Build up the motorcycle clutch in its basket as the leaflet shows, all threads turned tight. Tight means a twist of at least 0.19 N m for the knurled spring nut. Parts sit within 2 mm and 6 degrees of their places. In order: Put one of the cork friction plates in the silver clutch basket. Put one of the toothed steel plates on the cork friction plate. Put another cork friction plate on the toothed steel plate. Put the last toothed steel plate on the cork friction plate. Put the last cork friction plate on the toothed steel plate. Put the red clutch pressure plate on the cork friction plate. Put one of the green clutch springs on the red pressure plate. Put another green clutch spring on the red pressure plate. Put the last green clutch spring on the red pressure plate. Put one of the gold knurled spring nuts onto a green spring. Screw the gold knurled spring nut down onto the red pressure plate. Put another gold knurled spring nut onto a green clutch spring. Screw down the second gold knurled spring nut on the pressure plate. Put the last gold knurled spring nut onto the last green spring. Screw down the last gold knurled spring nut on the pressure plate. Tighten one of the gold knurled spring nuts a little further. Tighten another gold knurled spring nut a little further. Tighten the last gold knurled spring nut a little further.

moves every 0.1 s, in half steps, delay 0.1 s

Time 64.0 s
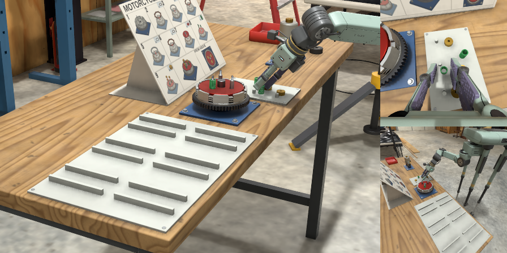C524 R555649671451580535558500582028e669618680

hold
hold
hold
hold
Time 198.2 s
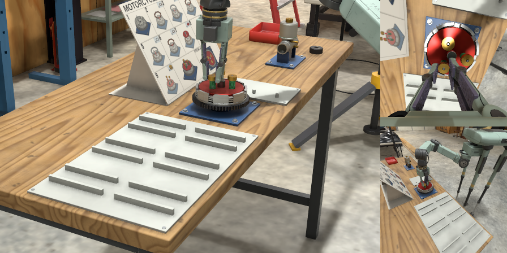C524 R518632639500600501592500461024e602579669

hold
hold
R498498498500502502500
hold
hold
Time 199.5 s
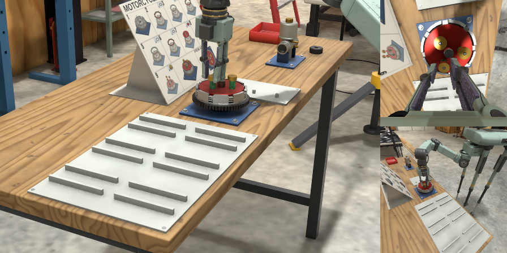C524 R517631639500600500587500452030e602578669

R504478506500384500500
R509484522500384500500
R517492537500384500500
R522496545500382500500
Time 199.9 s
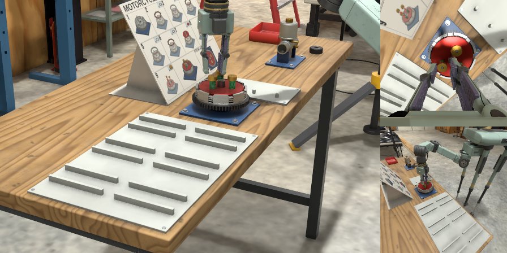C524 R519627642500600500595500532030e602583671

R524500545500384500500
R519504537500382500500e517518515
R511510524500382500500e514508508
R506516510502384500500
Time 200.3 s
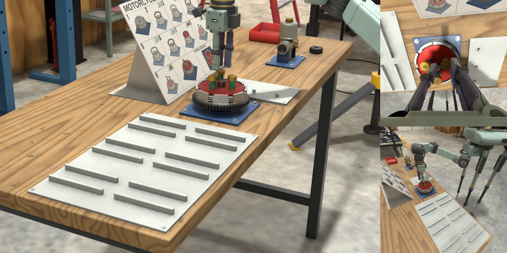C524 R523627650500600499540501592030e607588675

R502520502502384500500e502510504
R500520500500382500500e502504502
R500514500500390498470
R500506500500430500500
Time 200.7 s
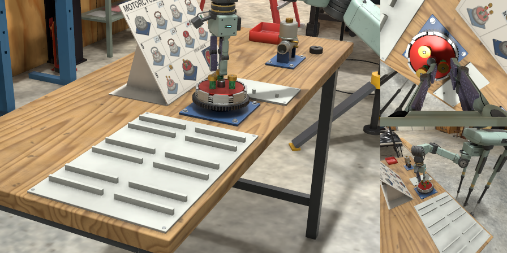C524 R523631651500600500461500592030e608590676

R500502500500472500500
hold
hold
hold
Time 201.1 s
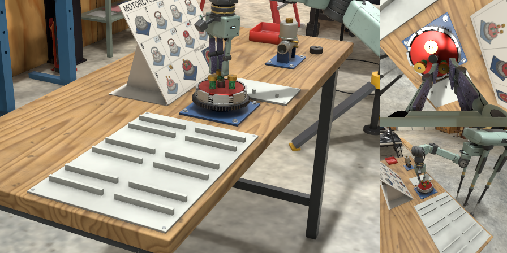C524 R524632651500600500441500581023e608591676

R500500502500510500500
R502500502500548500500
R504500502500590500500
R506500500502614500500
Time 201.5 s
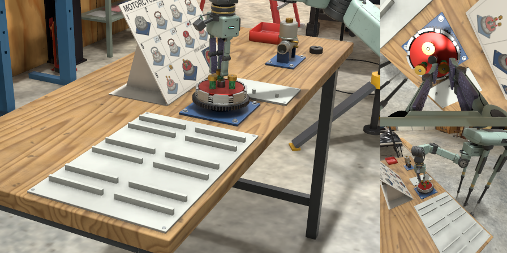C524 R524632651500600500459500591023e608590676

R508500500502620500500
R508500498500620498500
R506498496500622498500
R504498496500620498500
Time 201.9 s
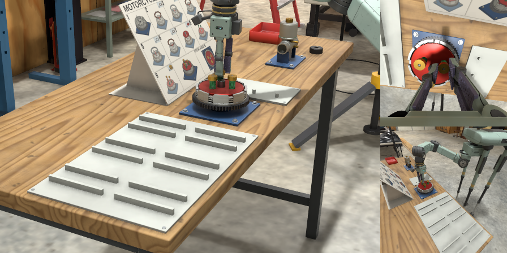C524 R524632651499600500538501592024e610585675

R504498494500622498500e500486494
R502500496498622498500e494500498
R500500494498618498500e494498498
R500500494500620498500e494504500
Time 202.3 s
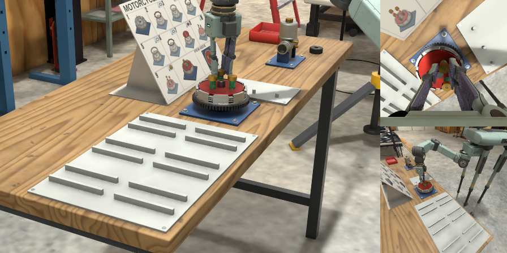C524 R524632651500600500595500533024e611581674

R498500496500618500500
R498500496498622500500e500492496
R498500500498612500500e498502500
R498500500498574500500
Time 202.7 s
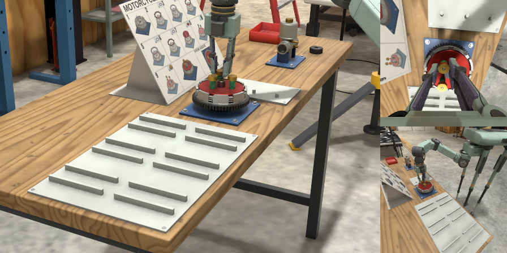C524 R523632651500600501589500454024e610580673

hold
hold
R498500498500504502500
hold
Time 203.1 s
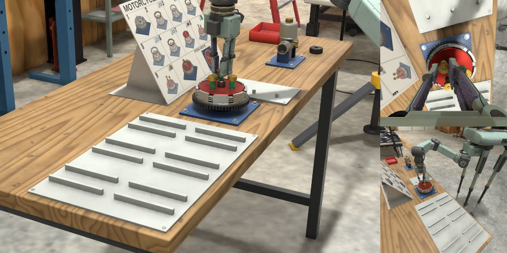C524 R523632651501600500576500436023e610581673

hold
R498500498500502500510
R498500498500502500507
hold
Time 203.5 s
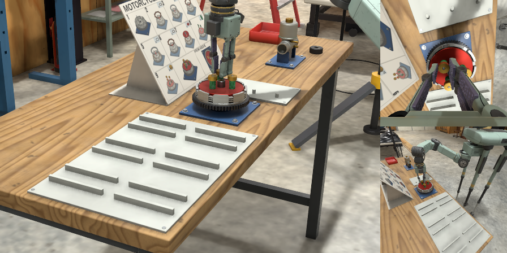C524 R523632651500600500576500435028e610581673

hold
R500498502500492500500
R500492500500454500500
R500486500500412500500e494524508
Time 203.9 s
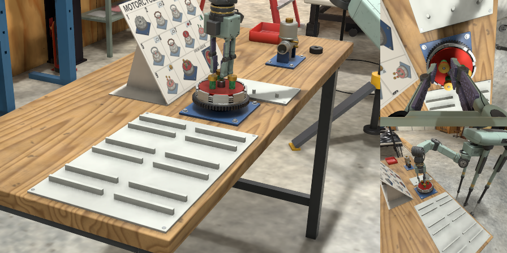C524 R523631651500600500579500438030e610581673

R502482498500388500500
R504480492498384500500
R513482480500382500500
R521490469500384500500
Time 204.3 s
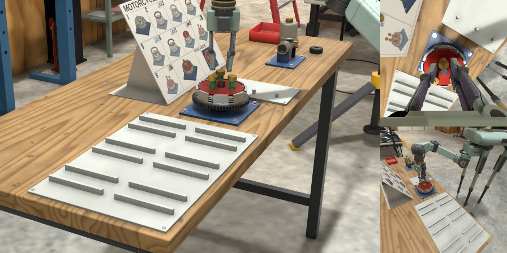C524 R524628650500600500599500512030e609585675

R529498461500384500500
R529502461500384500500e510506506
R523504471500386498500e508504504
R515510479500382498500e506498502
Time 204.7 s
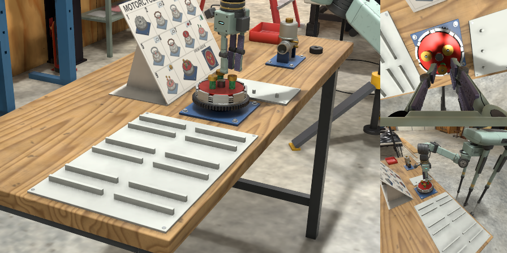C524 R529627642500600500559500581030e610588676

R506518488498382498500e502504502
R502520496498384500500e502516506
R500518500498384500500e502506502
R500512502500392500470e502504502
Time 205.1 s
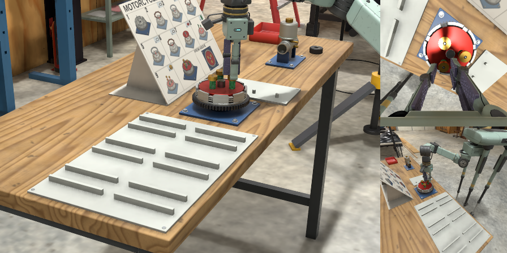C524 R531630640500600500481500598030e611589677

R500506500500428500500
R500502500500470500500
hold
hold
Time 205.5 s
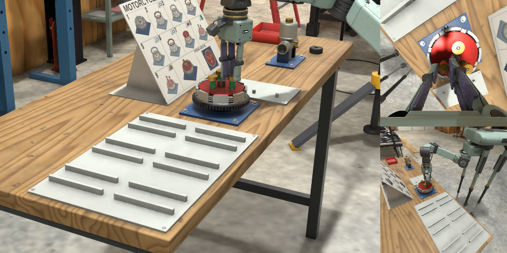C524 R531631640500600500442500581023e611590677

hold
R498500502500508500500
R500500502500546500500
R502500502502590500500
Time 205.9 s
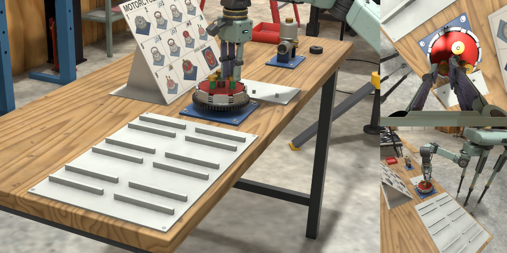C524 R531632640501600500445501584023e611590677

R506500500502614500500
R508500500500620500500
R506500498500622500500
R506500496500618498500e504480492
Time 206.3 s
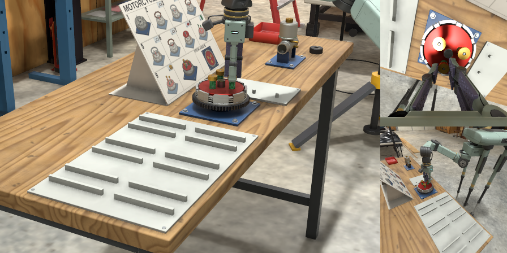C524 R531632640499600500519501598024e613584676

R506500496500620496500e498492496
R502500496500622498500e494504500
R500500494500620498500e494500498
R502500492498618498500e496494496
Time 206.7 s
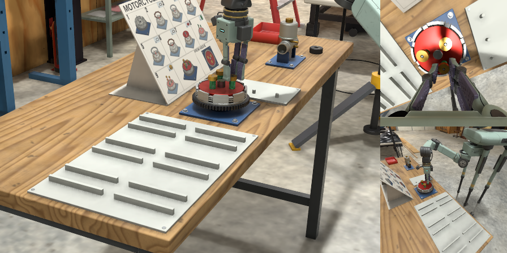C524 R531632640500600501586500552024e614581675

R498500494498618500500e496498498
R498500494498618500500e498492496
R498500496500618500500e496502500
R498500500498612500500e500500500
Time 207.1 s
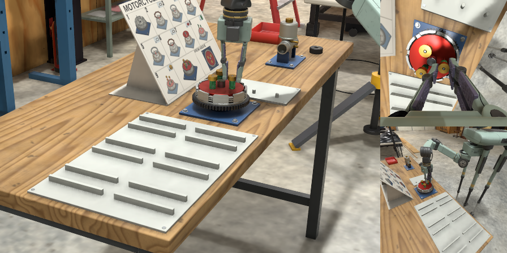C524 R531632640500600501596500472024e613580674

R498500498498574500500
hold
hold
hold
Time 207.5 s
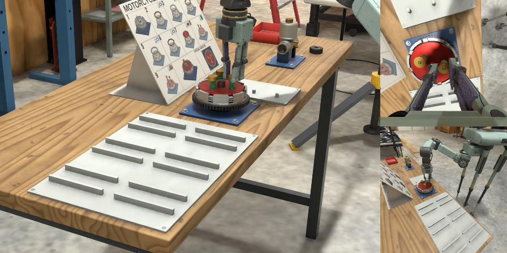C524 R531632640501600500576500435023e613580674

R498500498500502502510
R498500498500502502508
hold
hold
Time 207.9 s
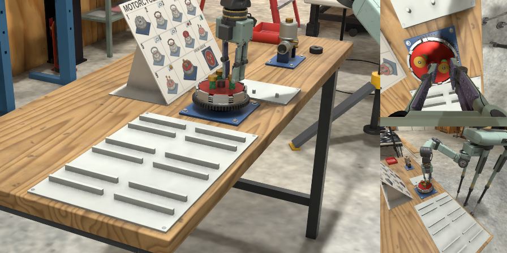C524 R530632640500600500575500434030e614580674

R500488500
R500466500
R502442508500500500540
R503426520500500498540
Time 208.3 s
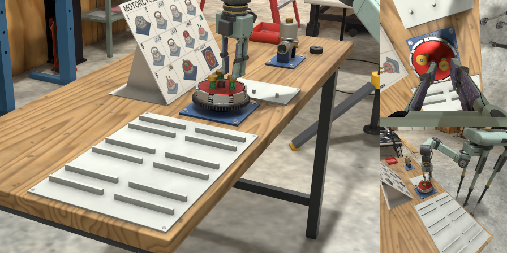C524 R530627640500600500576501434031e614578673

R507424536500500498540
R510434552500500500540
R512448556500500500540e516494503
R510460550500500500540
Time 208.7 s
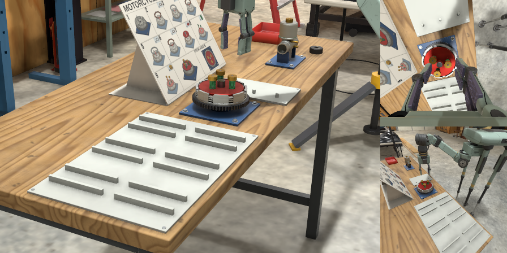C524 R532613648500600500575500434057e616573671

R505478530500500500538
R502490514
hold
hold
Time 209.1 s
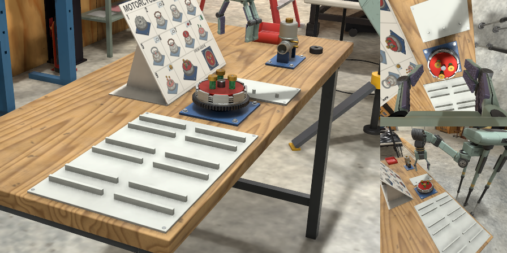C524 R533608654500600500576500434093e618573672

R500502500
hold
hold
hold
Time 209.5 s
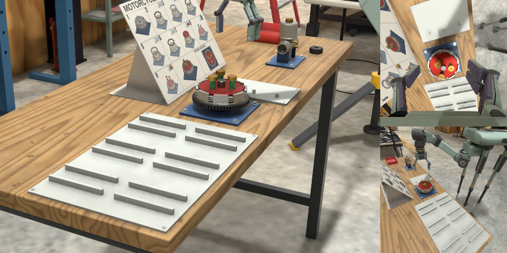C524 R533608654500600500576500434100e618573672

hold
hold
hold
hold
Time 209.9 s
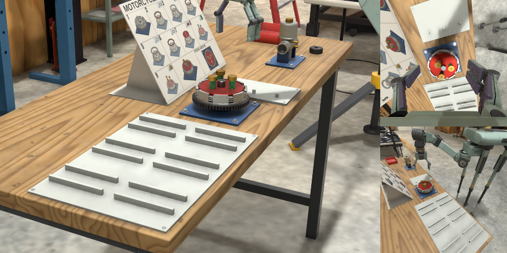C524 R533608654500600500576500434100e618573672

done
